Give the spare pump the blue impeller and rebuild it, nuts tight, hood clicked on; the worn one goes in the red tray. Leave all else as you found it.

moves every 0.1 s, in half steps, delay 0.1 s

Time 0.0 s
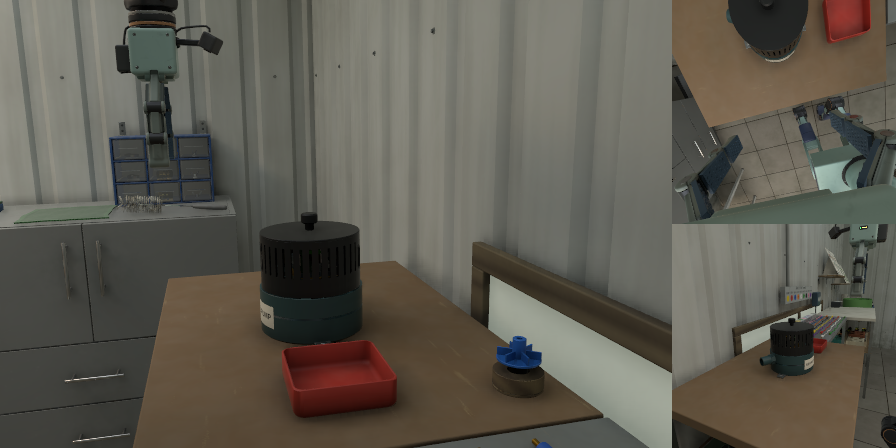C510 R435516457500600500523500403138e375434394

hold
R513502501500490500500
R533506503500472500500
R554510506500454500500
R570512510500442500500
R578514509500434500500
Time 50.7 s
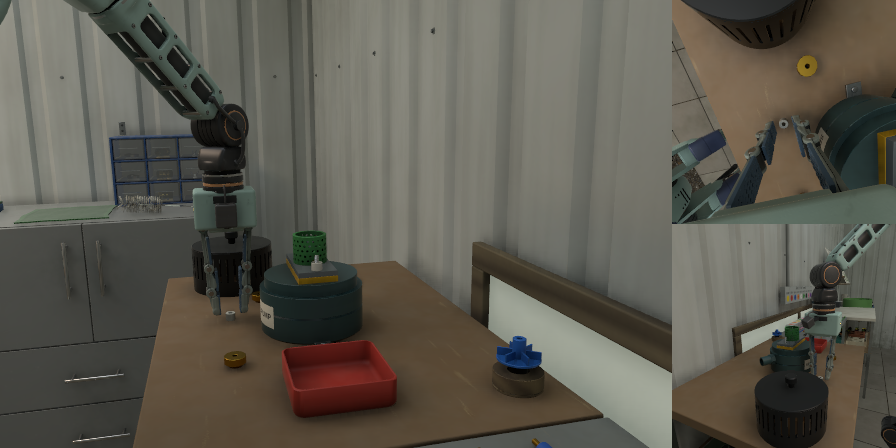C510 R454570471500600500597500524030e410447413

R521396489
R532400483
R548410474
R562420465
R576438458500502500500
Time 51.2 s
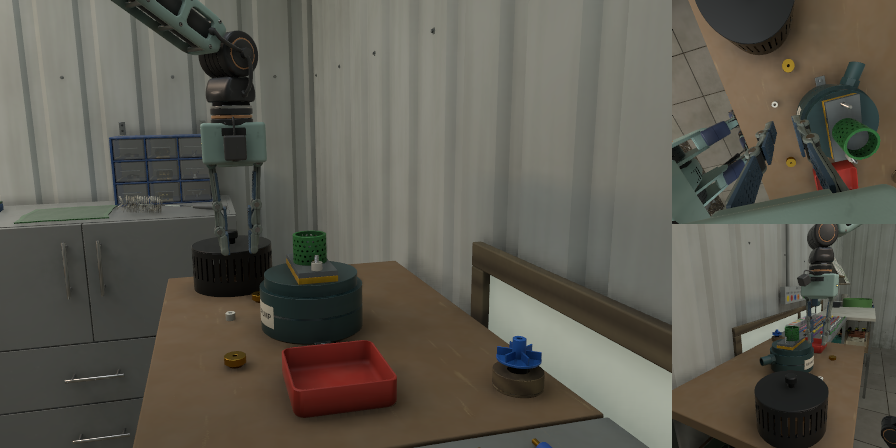C510 R463543466500600500597500523030e405443406

R586450454
R588468451
R587486452
R573514461500502500500
R554540471
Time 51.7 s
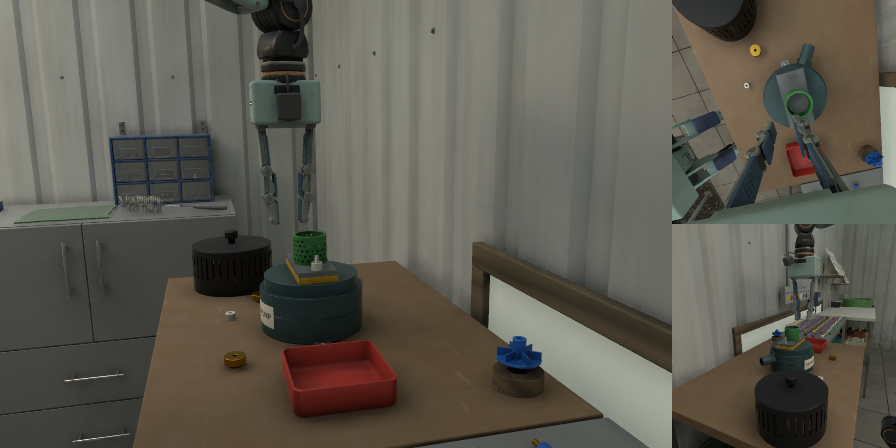C510 R485534453500600500598500522030e415448404

R530552482
R512552492
R503536500
R500514500
hold
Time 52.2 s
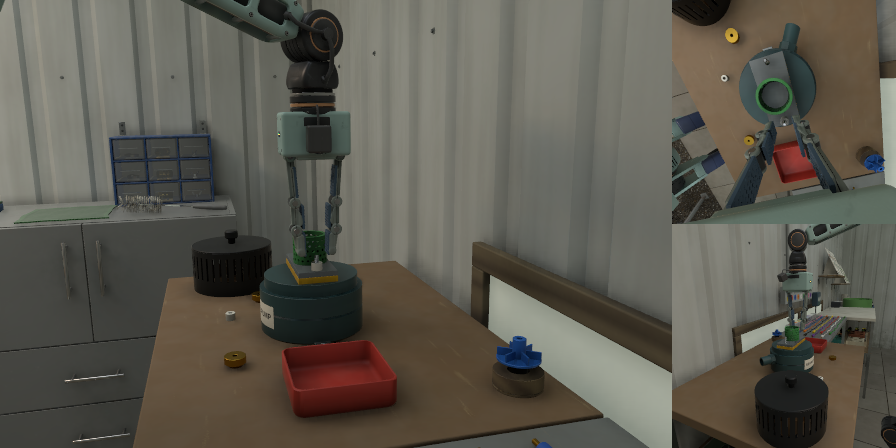C510 R491545450500600500598500521030e420451404

hold
R500510500
R500522500
R500524500
R500518500
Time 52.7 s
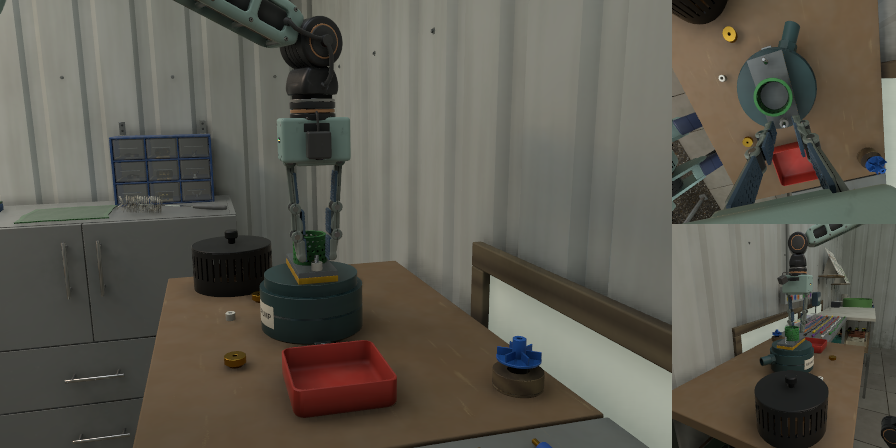C510 R491548450500600500598500521030e420451404

R500510500
hold
hold
R500500500500500500480
hold
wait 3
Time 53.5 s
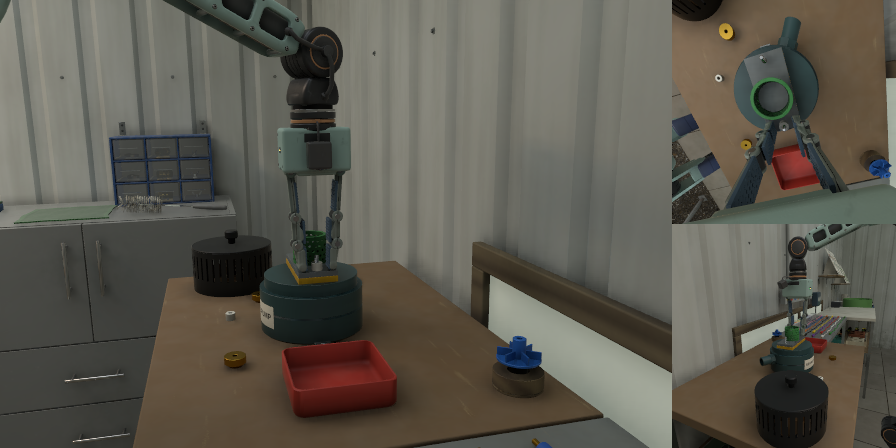C510 R491550450500600500598500521030e421451405

hold
hold
hold
hold
hold
R500478500
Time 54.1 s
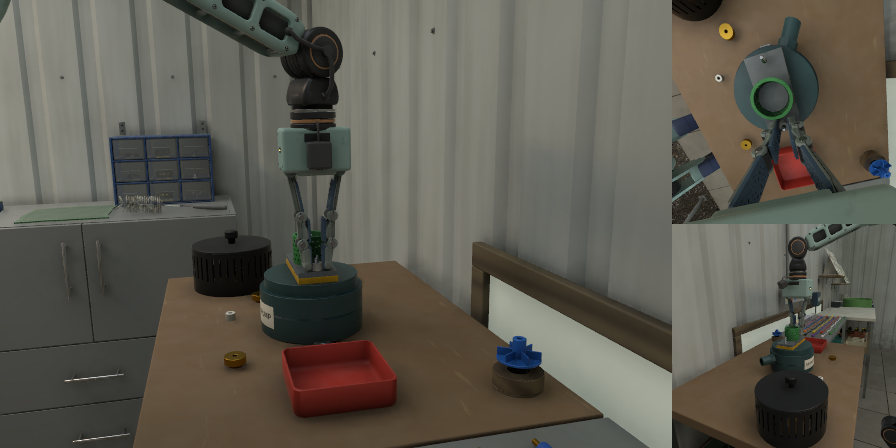C510 R491550450500600500598500521015e421451405

R500456500
R496436499
R491432498
R477456493
R461492486
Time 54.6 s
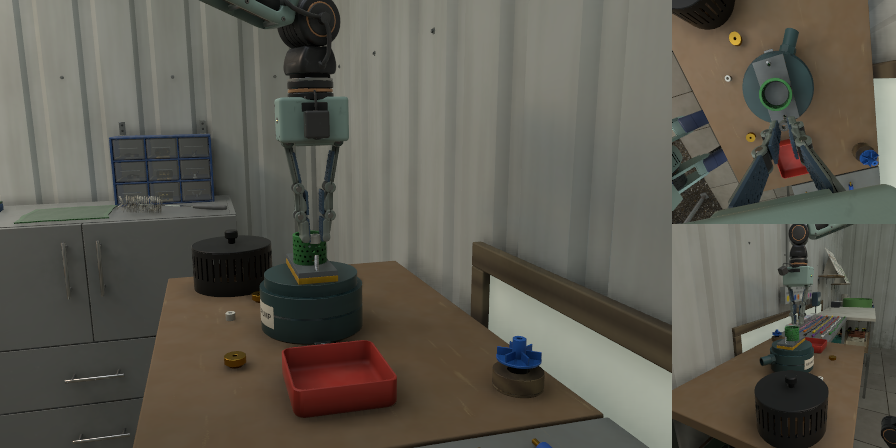C510 R490537449500600501598500521015e415448403

R441526479
R427544473499498501500
R421556471
R425562472
R438572479500498500500
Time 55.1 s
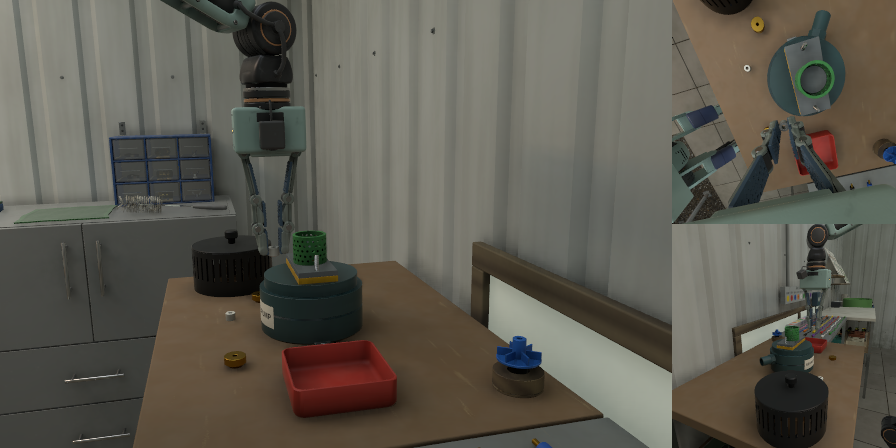C510 R472546443500600500598500522015e403441399

R453580484
R470582489
R480580492
R490566496
R496552499
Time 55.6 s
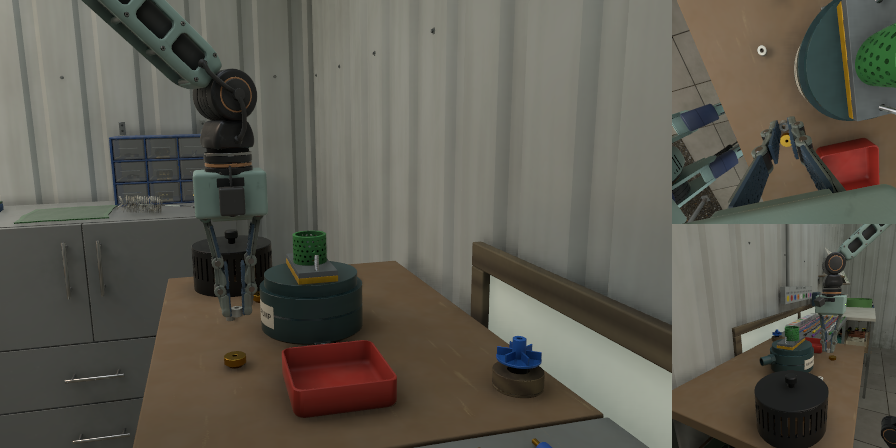C510 R462567440500600500597500523015e407443400

R499538499
R500528500
R500520500
R500514500
R500506500
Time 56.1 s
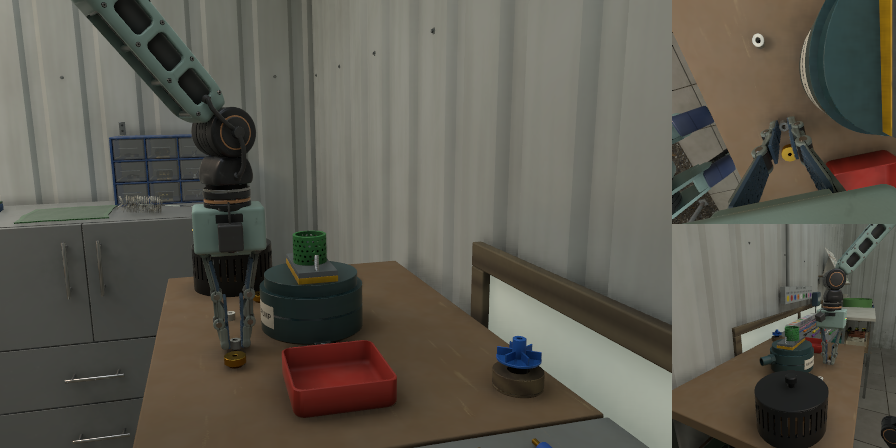C510 R462576440500600500597500523015e411445402

hold
hold
R500500500
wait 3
R500500500500500500515
hold
hold
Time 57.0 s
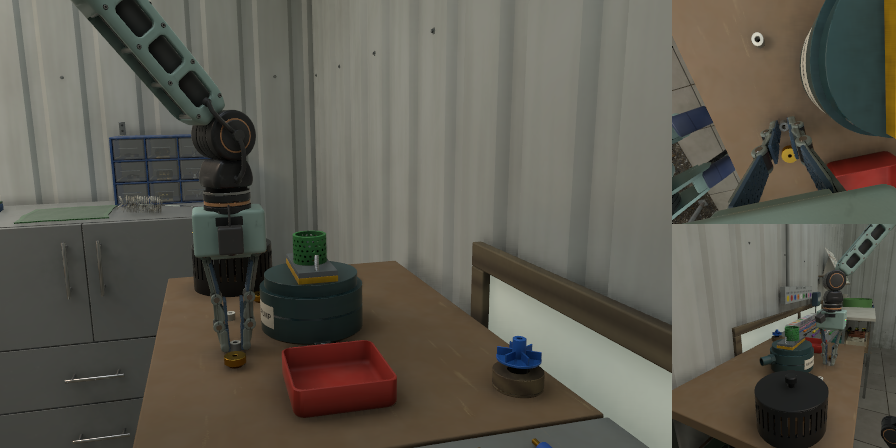C510 R462576440500600500597500523023e411445402

hold
R500492500
R500470500
R501444501
R503416503
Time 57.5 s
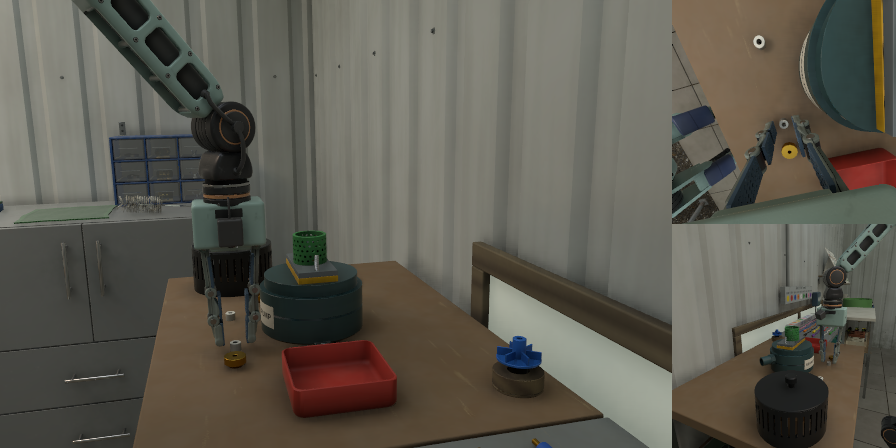C510 R462570440500600500597500523030e407443400

R509400508
R515394514
R524402522499502501540
R532416530499502501540
R544434538499500501540
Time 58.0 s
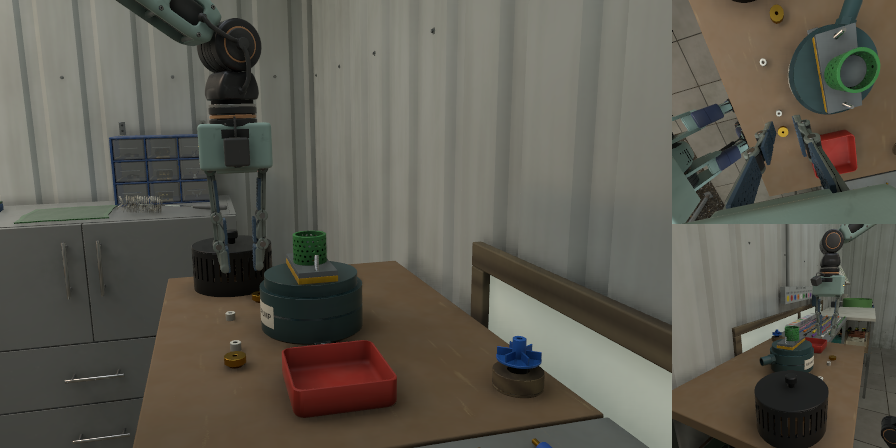C510 R467543444500600500598500522043e400439398

R554456547500500500533
R565472557500502500500
R571484562
R569496561
R553510546
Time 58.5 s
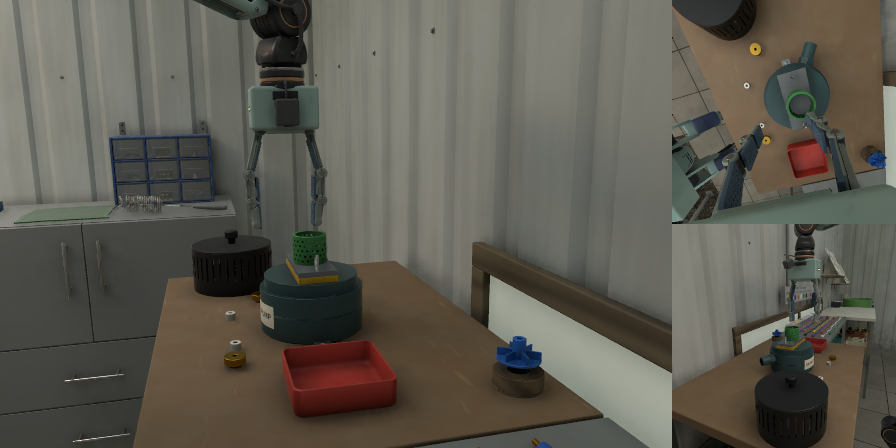C510 R484536459500600499598501521075e415448407

R532516530
R515510511
R503502503
hold
hold
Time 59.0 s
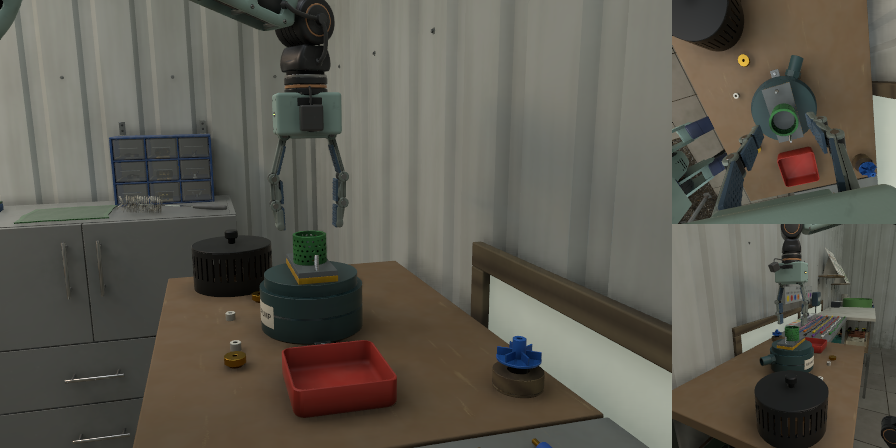C510 R488538462500600499598500521075e420452409

R500520500
R500540500
R500554500
R500552500
R499546501
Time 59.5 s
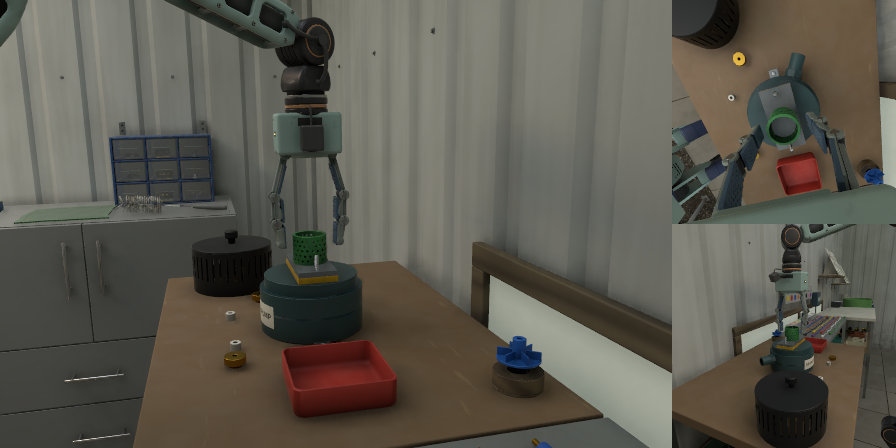C510 R488548462500600499598500521076e422454410

R500536500
R500526500
R500516500
R500508500
hold
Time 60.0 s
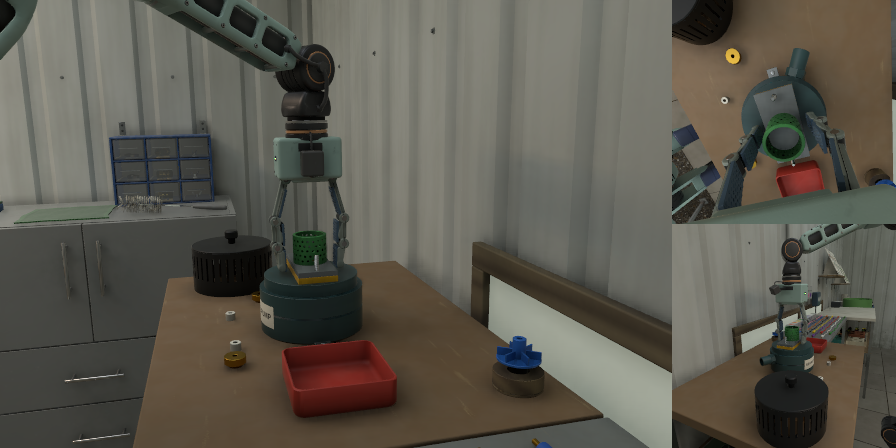C510 R488554463500600500598500521076e423455411

hold
R500500500500502500473
hold
hold
hold
hold
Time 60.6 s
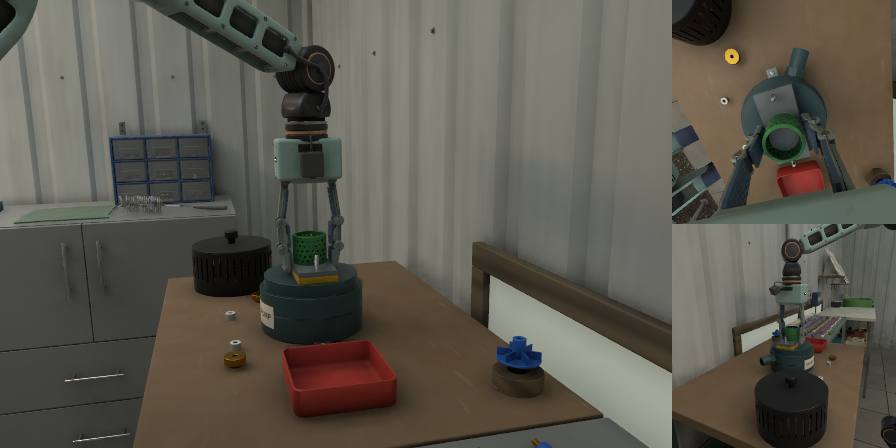C510 R488554463500600500598500521058e423455411

hold
hold
hold
R500478500
R500456500
